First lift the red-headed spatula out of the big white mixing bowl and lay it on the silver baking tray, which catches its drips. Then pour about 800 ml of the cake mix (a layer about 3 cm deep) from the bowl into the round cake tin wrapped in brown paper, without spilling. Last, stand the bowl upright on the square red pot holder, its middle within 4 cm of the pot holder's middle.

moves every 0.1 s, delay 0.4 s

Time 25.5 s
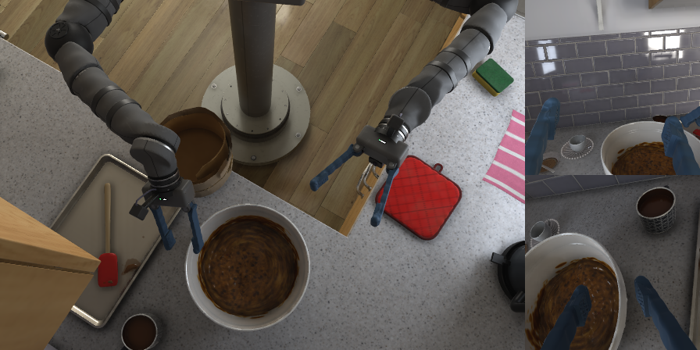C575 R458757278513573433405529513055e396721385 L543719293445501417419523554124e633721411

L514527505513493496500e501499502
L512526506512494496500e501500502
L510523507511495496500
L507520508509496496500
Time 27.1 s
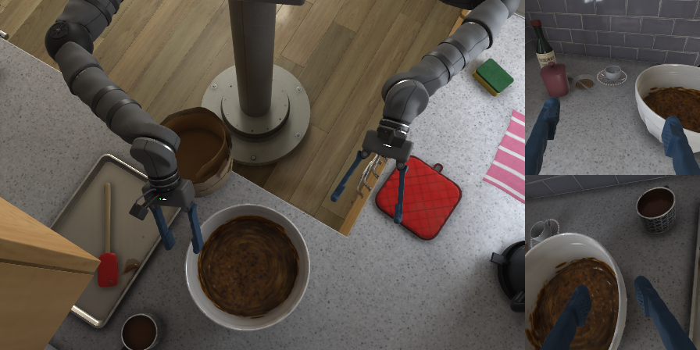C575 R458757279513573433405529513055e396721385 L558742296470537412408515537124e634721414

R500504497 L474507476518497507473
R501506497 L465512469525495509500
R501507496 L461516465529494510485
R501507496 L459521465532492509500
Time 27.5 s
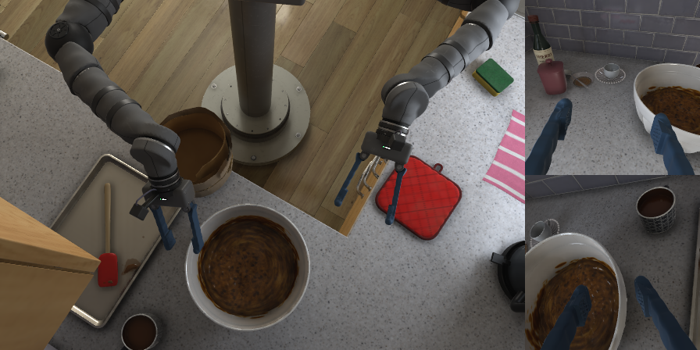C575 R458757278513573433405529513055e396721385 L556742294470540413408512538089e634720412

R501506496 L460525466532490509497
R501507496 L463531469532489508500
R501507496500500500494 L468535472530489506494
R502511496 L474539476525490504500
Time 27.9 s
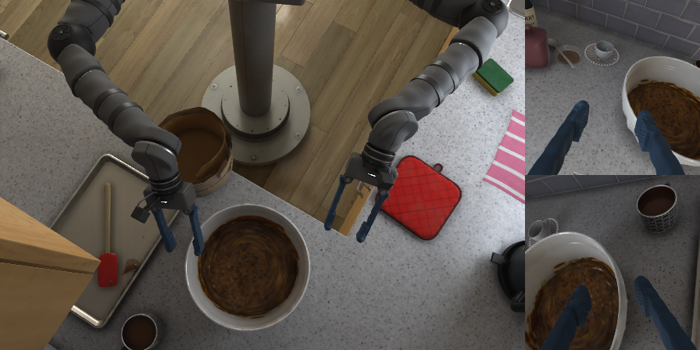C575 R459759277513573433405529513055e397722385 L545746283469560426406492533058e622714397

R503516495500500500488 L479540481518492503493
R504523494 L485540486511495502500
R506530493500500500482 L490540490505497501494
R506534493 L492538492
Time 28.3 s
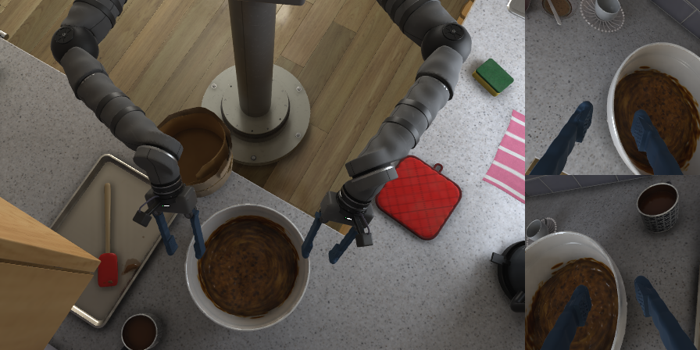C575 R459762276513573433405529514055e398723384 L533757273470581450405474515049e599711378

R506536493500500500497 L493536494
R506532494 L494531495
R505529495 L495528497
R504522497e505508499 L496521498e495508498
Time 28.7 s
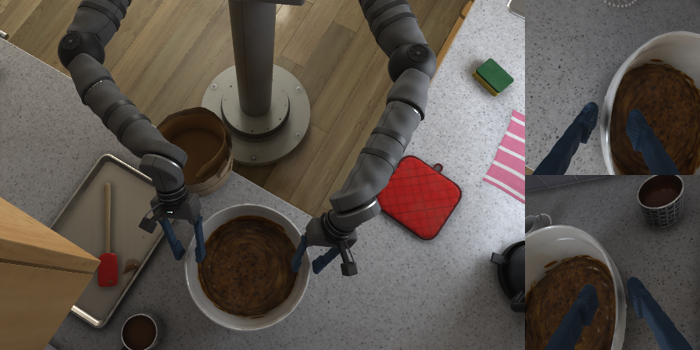C575 R460770274513574434405529514037e401726383 L527771268471587460405470505036e582716370

R503516498499500500466 L497515499500500500464
R502509499 L499509499
hold
hold
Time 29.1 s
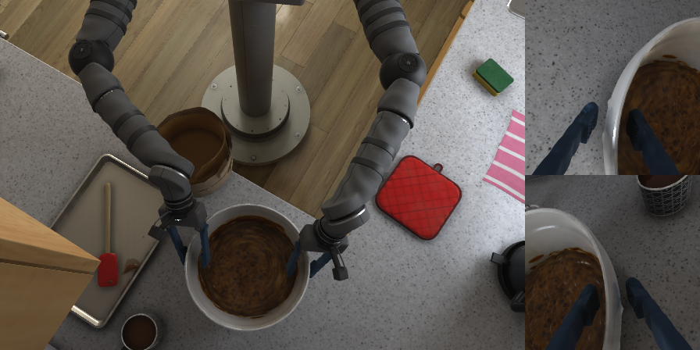C575 R462781272513574434405529514034e404733382 L525782266471587460405470505036e579723369

hold
L497499500
hold
L498499500500499501500
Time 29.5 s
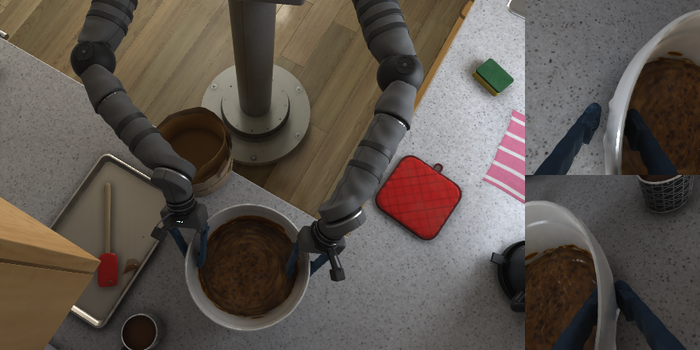C575 R462784271513573433405528513005e405734382 L524785266471587460405470505018e577724369

hold
hold
L498498500
R503499500 L498496500
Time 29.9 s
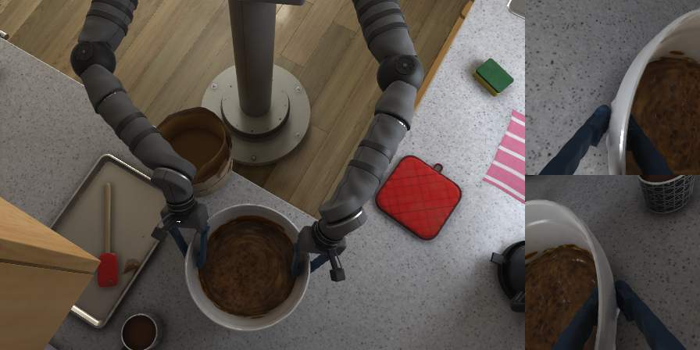C575 R462784271512573433405527512005e405734382 L525785266472587460404472507007e578724369

R503496500 L497492500
R502488501 L497484500
R501478502 L496475501
R498464504499502498500 L493461502499499502500
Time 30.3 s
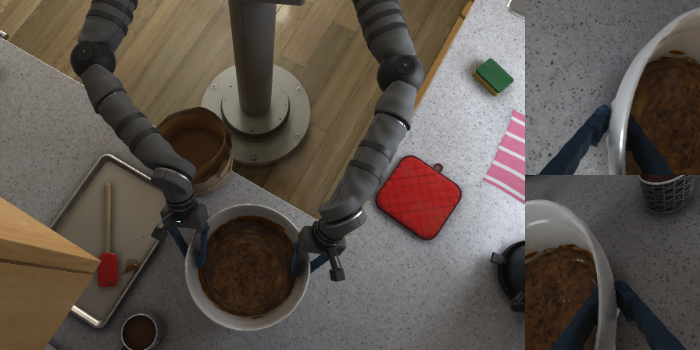C575 R462784271512573433405527512005e405734382 L525785266472587459404472507007e578724369

R493449506496502498500 L488448503495499503500
R486438512492503499500 L481436506492500503500e514471506
R480435516489504499500 L475434509489500504500e517470508
R473435520485504500500 L467434512486501505500e519470509
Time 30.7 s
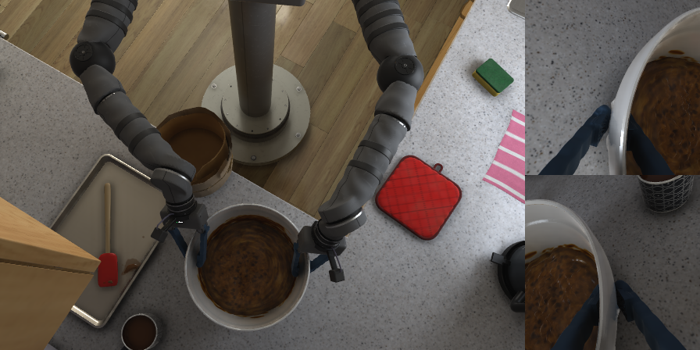C575 R462782271512574434405527513005e405733382 L525783266472588461404473507007e577723369

R466439524482505500500 L461438515483502506500e519474510
R461443527480505500500 L455443517481504506500e516478509
R457446531479505501500 L451445520480504507500e513481508
R455450534478505502500 L448450523480504507500e509484507
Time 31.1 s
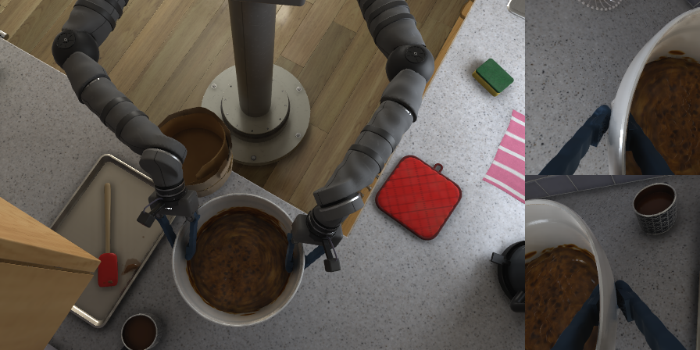C575 R457765275510569428405527513005e397726385 L519766268471584454404473511007e580716370

R453454537478505502500 L447453526479504508500e505487505
R453458538478505502500 L447458528479505508500e502493502
R454461538477505503500 L448461529478505508500
R458467538476504504500 L452468530478504508500
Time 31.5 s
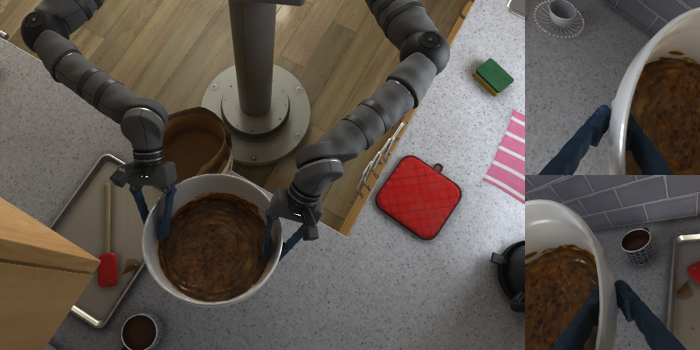C575 R443749284504552414405527512005e380723394 L505750274465571439406473522007e586709373

R463472536476504504500 L457473529479503509500
R471476533475503504500 L465477527478503509500
R480479529475502504500 L474478525478503510500
R490482525475500505500 L484481522477502510500
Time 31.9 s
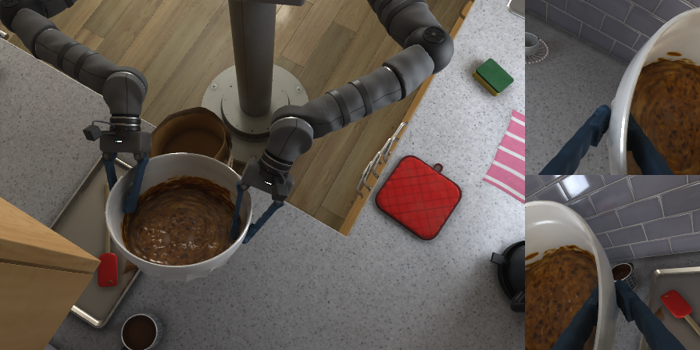C575 R426739297496530405404525512005e365726408 L488739282458552426409476534006e587706374

R496483522475500505500 L491481521477501510500
R502483519476499506500 L497482518477501510500
R506484518478499505500 L500483517479501509500
R507484517480499505500 L501482516482501508500
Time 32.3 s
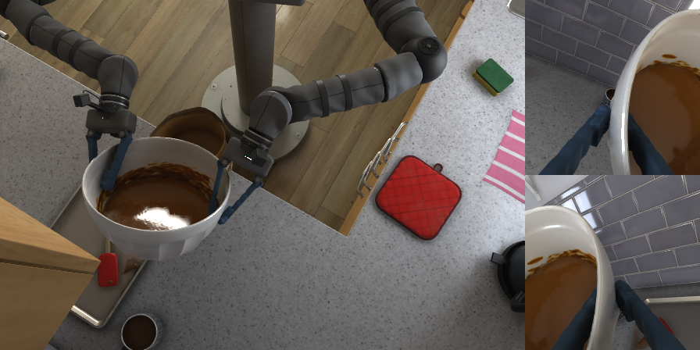C575 R416734307492505400403522509005e355732422 L477735291453530417412480543006e586713372

R507485515483499504500 L501484514485501507500
R506487512487499503500e502507500 L501485511489501506500
R506488508490499502500e502504499 L500486508492501505500
Re501501498 L499487506495501504500
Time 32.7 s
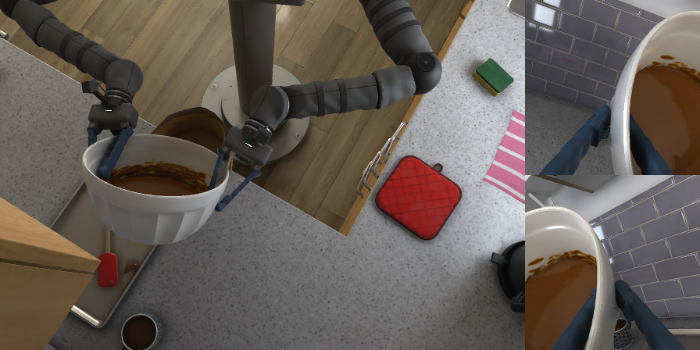C575 R415731313493479403401517504005e353739427 L476733297451504413414484548006e589727373

R504490503494499500500
hold
L497489503498501504500
R503490502
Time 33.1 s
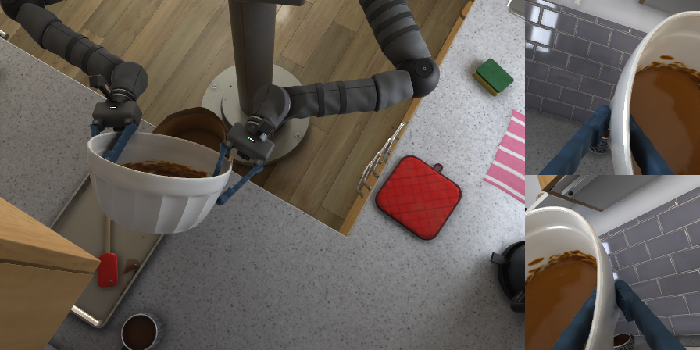C575 R416730317493468406401514502005e353742428 L477731300451493413414488550006e591735374

hold
hold
hold
hold
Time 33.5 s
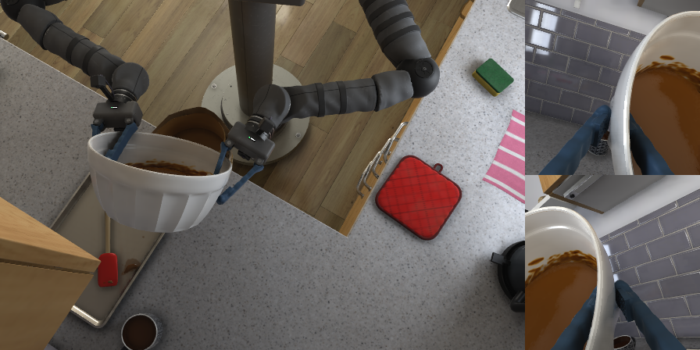C575 R416730317493467406401514502005e354743427 L477731300451492413414488550006e591735374

hold
hold
hold
hold
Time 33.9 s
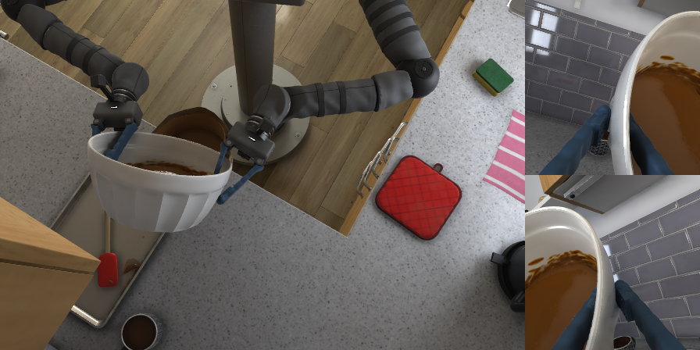C575 R416730317493467406401514502005e354743427 L477731300451492413414488550006e591735374

R502490500495499500500 L497489501498501504500
R502490498494499501500 L496489499496501504500
R501489496492499501500 L496488497494501505500
R501489495490499502500 L496488496493501505500
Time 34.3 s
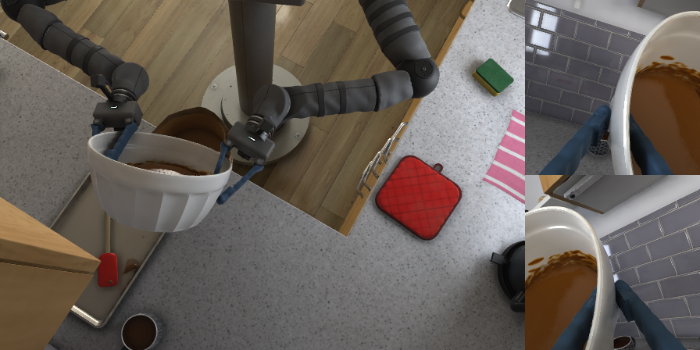C575 R416730317493467406401514502005e354743427 L477731300451492413414488550006e591735374

R502488497489499502500 L496486497491501505500
R503488500488499502500 L497486500490501506500
R504487504487499503500 L498486504489501506500
R505487508487499503500 L499486508489501506500
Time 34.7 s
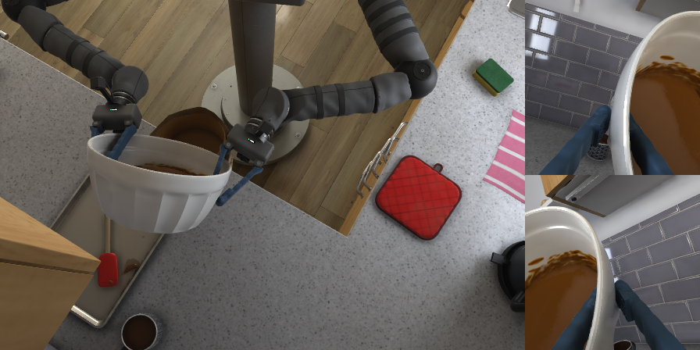C575 R416729316494463407401513502005e354743427 L477731299451488414414489550006e590737374

R505487510487499503500 L500484511489501506500
R506487512487499503500 L500484512489502505500
R506487512487498503500 L501485513489502506500e500510502
R506486512486499503500 L501483512489502506500
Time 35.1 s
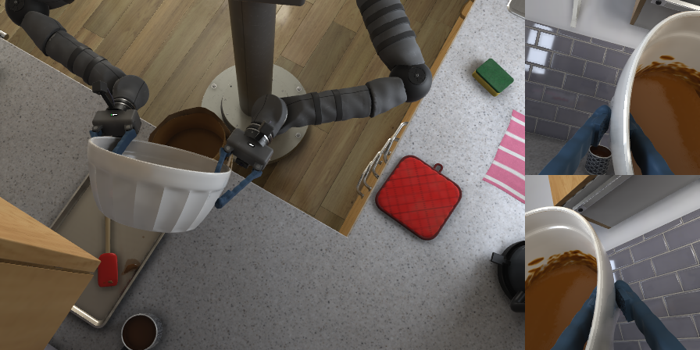C575 R416728315495453412400510500005e355745426 L476730298452477416415492551006e589741374

R507486512487498503500 L501484513489501506500
R506485513487499503500 L501483513489501506500
R506485513487499503500e503502496 L501483514489502505500
R506485514487499503500e503502495 L501483514489502505500
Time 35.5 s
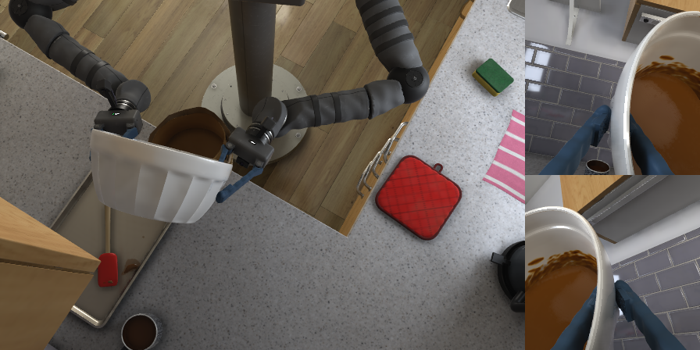C575 R417727319497443418400506499005e356748426 L477728301452466419415495552006e589746375

R507485514487499503500e504502495 L501483514489502505500
R507485514487499503500e504503496 L501483514489502506500
R506485514487498503500e504504496 L501483515489502506500
R507485514487498503500e504503496 L501483515489502506500
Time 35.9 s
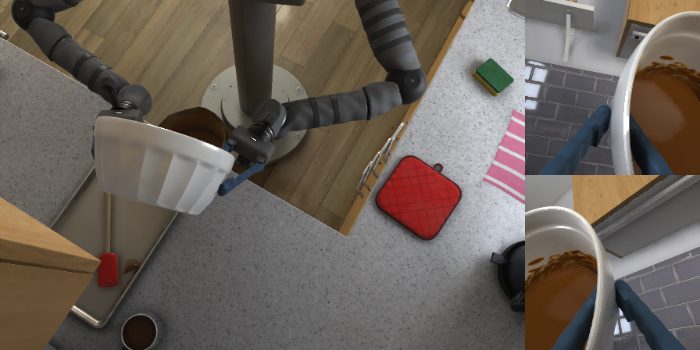C575 R418725323499434425400503499005e357750425 L478726305453455424415499553006e589750377

R507485515487498503500e504503495 L501482516489502505500
R507485515486499503500e504502495 L501483516489502505500
R507486515486499503500e504502495 L501483516489502505500
R506486515487499504500e504502495 L501484516489502505500
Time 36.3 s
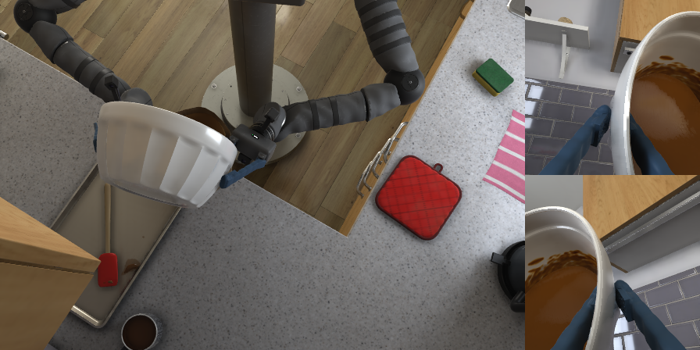C575 R419723327501426433400500499005e358751425 L480724309455445430415502553006e589752377

R506487514487499503500e504502495 L500484515490502505500
R506487513488498503500e504501495 L500485514491503505500
R506488511490498503500e503500495 L500486512492503504500
R505489509491498503500e503500495 L499487510494503504500
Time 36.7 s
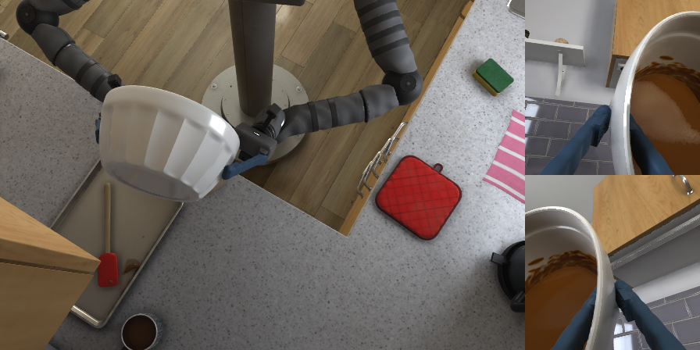C575 R420720331504418442400496499005e359752424 L481722313457435437415506552006e589755378

R505489507e503500495 L499487508495503503500
R504490506493499502500e502499496 L499488507496503503500
R504490506e502499496 L498488507496502503500
R504490505494498502500e502499495 L498488507
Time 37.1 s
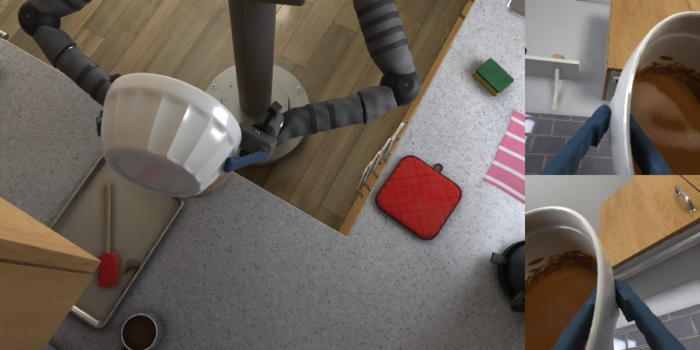C575 R421719335506414450400494499005e359754423 L482720317459429443415508552006e588756378

R504491505494498502500e502499496 L498488506497502503500
R504491505e502499495 L498489506497503503500
R504491505494499502500e503499495 L498488506497503503500
R504491505494498502500e502498495 L498489506497503503500
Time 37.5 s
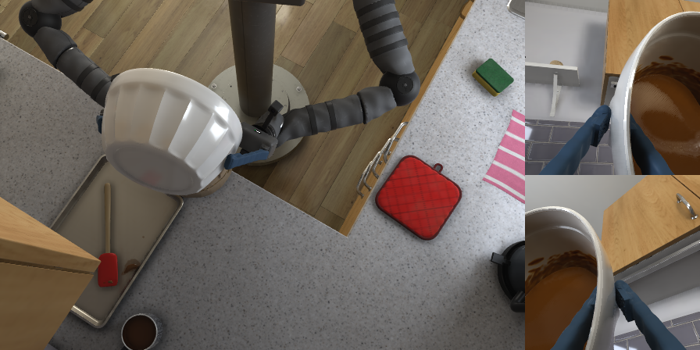C575 R422719336507412453400493500005e360754423 L482720318460426446415509551006e588757378

R504490505494498502500e502498495 L498488506496503503500
R504491505494498502500e502498495 L498489506
R504491505494498502500e502499496 L498489506497503502500
R504491505e502499496 L498489507497503502500
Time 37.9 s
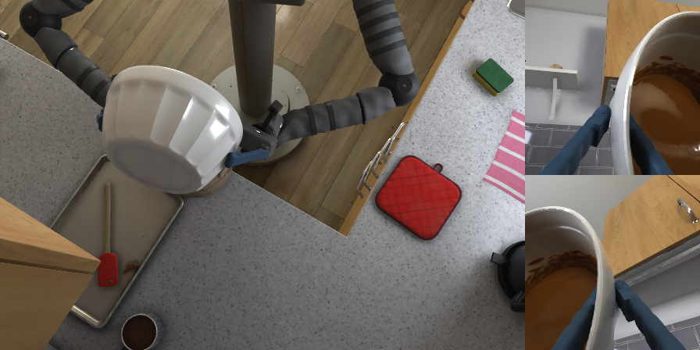C575 R422718337507411455400492500005e360754423 L482719319460425448414510551006e587757378

R504491505494498502500e502499496 L498489507497503503500
R504491505e502498495 L498489506497503503500
R504491505494499502500e502498495 L498489506497503503500
R504491505494499502500e503499495 L498488506497503503500
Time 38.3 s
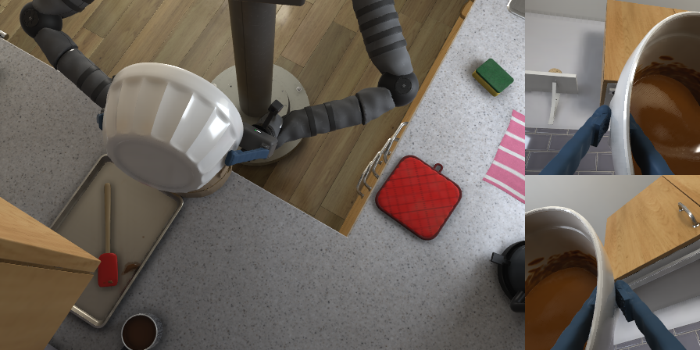C575 R422718338508410458400491500005e360754423 L483719320461423450414511551006e587758378

R504491505494498502500e503499495 L498488507496503503500
R504491505494498502500e502499495 L498489507
R504491505e502498495 L498489507497503502500
R504491505495498502500e502498496 L498489507497503502500
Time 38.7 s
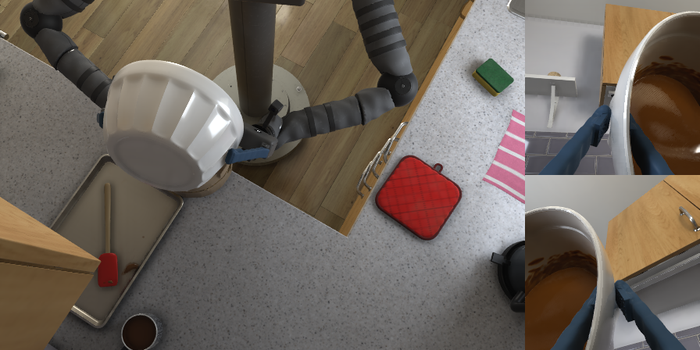C575 R423718339509409460400490500005e360755423 L483719321461422452414511551006e587758379

R504491505494498502500e502498495 L498489507497503502500
R504492505e503499495 L498489506496503503500
R504492505494499502500e503499495 L498490506
R504492505494499502500e502499495 L498490506497503503500
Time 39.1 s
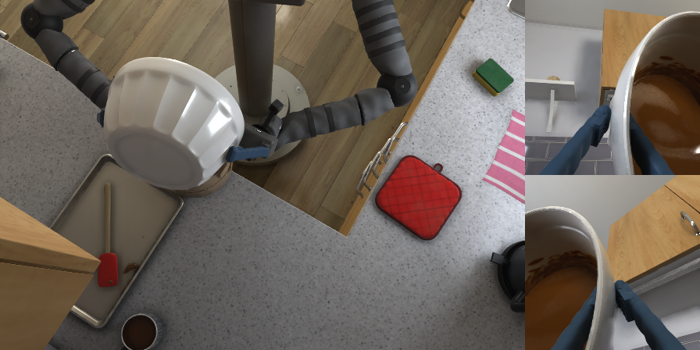C575 R423717340509408462401490500005e361755422 L483718322462420454414512550006e586758379

R504491505e502498495 L498489507497503503500
R504491505494498502500e502498495 L498489507497503502500
R504491504e502498495 L498489506497503502500
R504492505494498502500e503499495 L498490506497503502500
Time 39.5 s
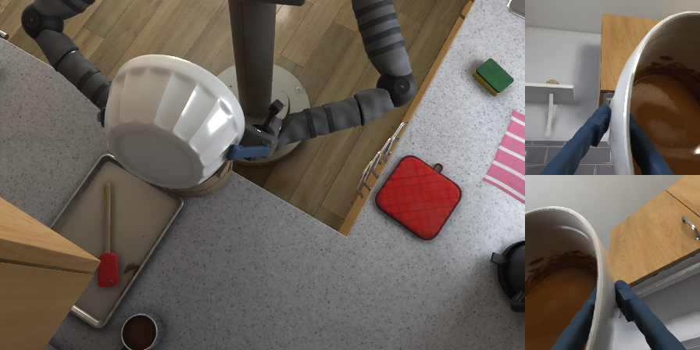C575 R423717341510407465401489501005e361755422 L483718323462419456414513550006e586758379

R504492505e502499495 L498490506497503503500
R504492505494499502500e502499496 L498490506497503503500
R504492505e502498495 L498490507497503502500
R504492505494498502500e502498495 L498490507497503502500
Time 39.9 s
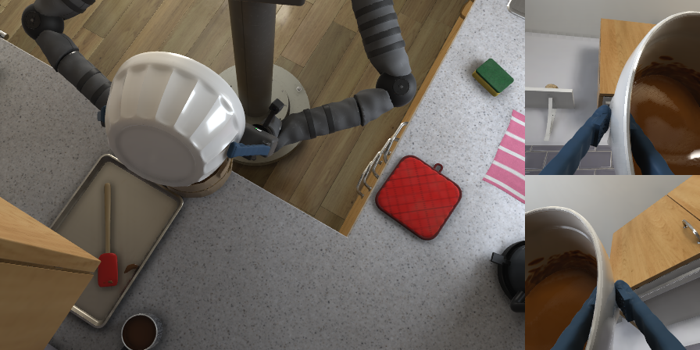C575 R424717342511406467401488501005e361755422 L484718324463417458414514549006e586759379

R504492505e502498495 L498490507497503502500
R504492505494498502500e502498495 L498490507497503502500
R503492505e502499496 L498490506497503502500
R504492505494499502500e502499495 L498490506497503502500
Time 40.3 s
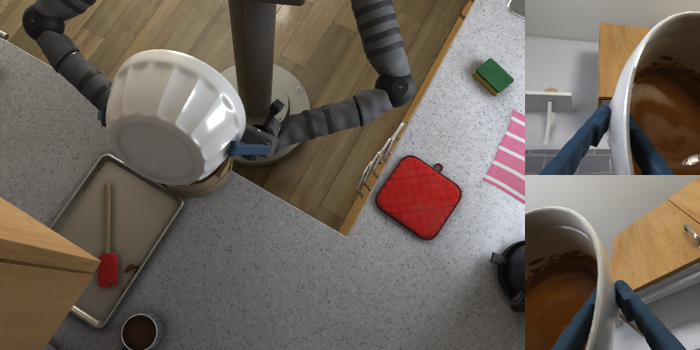C575 R424717343511405470401488501005e361755422 L484718325464416460414514549006e586759379

R504492505e502498496 L498490506497503502500
R504492505494498502500e502498495 L498490506497503502500
Re502498495 L498490506497503502500
R503492504495498502500 L498490506497503502500
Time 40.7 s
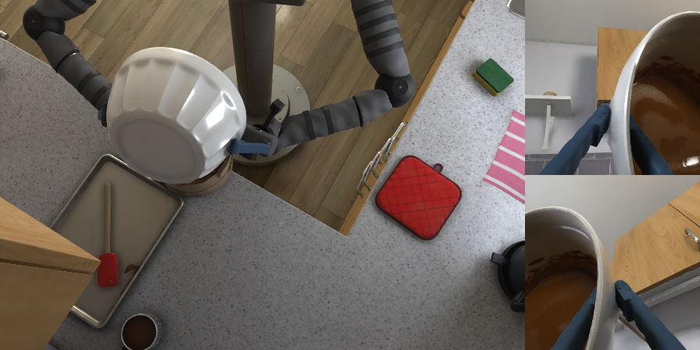C575 R424716344512405472401487501005e362756421 L484717326464415462414515549006e585759379

R503492504
R503492504496499502500 L498491505498503502500
hold
hold
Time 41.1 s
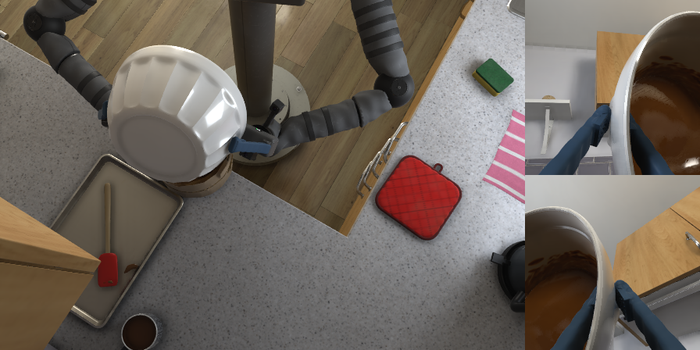C575 R424716345513404475401487502005e362756421 L485717327465413465414516548006e585759379

hold
L498490504
R503493502
hold
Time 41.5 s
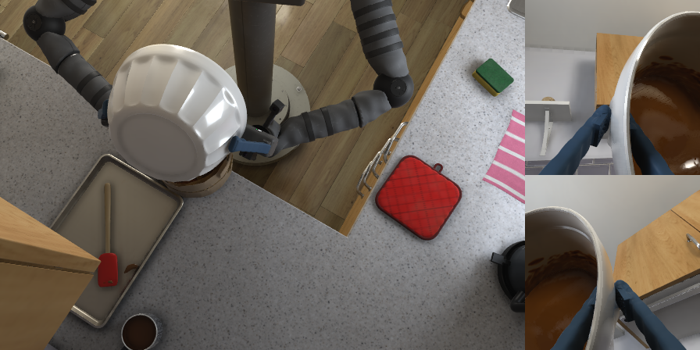C575 R424716345513404475401486502005e362756421 L485717327465413465414516548006e585760379

hold
hold
R503493503496498502500
L498490505498503502500
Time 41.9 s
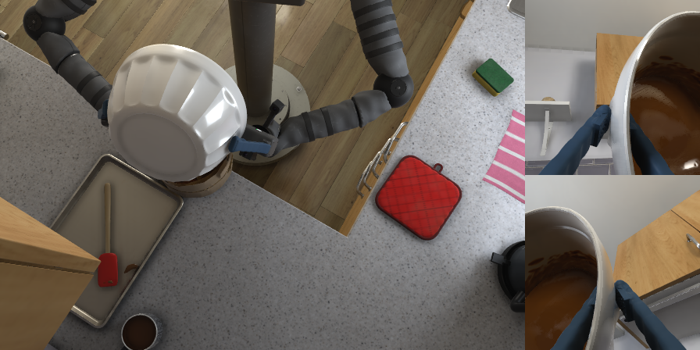C575 R424716345513404475401486502005e362756421 L485717327465413466414516548006e585760379

hold
hold
R503492503
R503493503496498502500 L498490505
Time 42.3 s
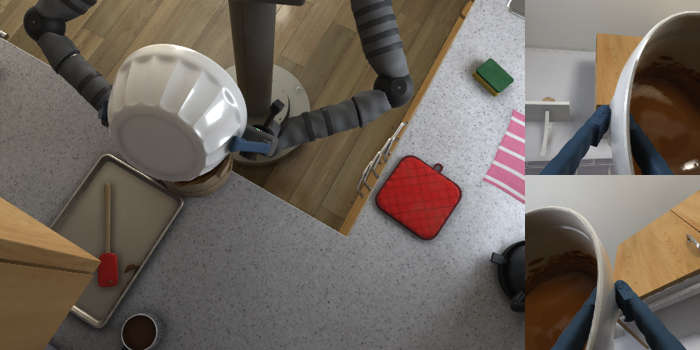C575 R424716345513404476401486502005e362756421 L485717327465413466414516548006e585760379

L498491505498503502500
R503493503
hold
R503492503496499501500 L497490504
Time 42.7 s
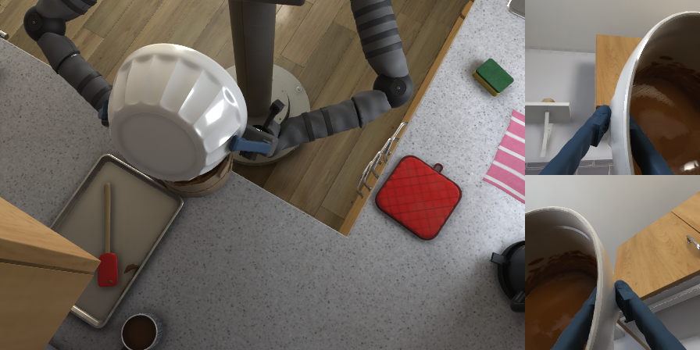C575 R425716346513404476401486502005e362756421 L485717328465413466414516548006e585760379

L498490505
L498490505498503502500
R503493502496498502500
R503493503
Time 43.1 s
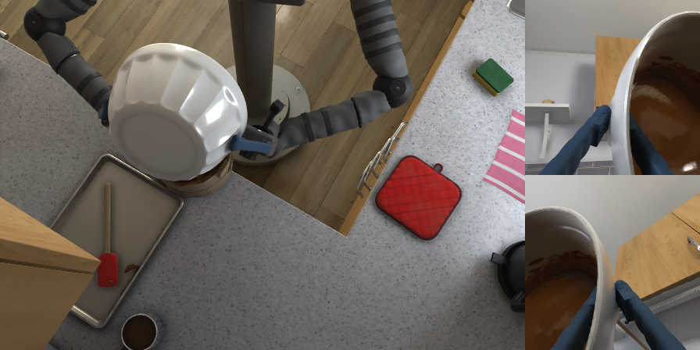C575 R425716346514404477401486502005e362756421 L485717328465412467414516548006e584760379

hold
R503493503496499502500
L498491505498503501500
R503493503
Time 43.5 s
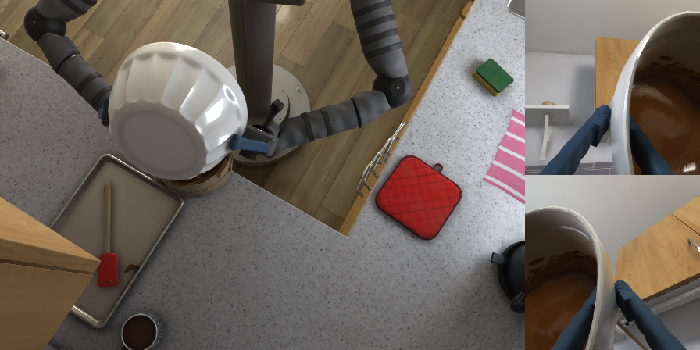C575 R425716346514403478401486502005e362756421 L485717328466412468413516547006e584760379

hold
hold
R503492503496499502500 L497490504498503502500
hold
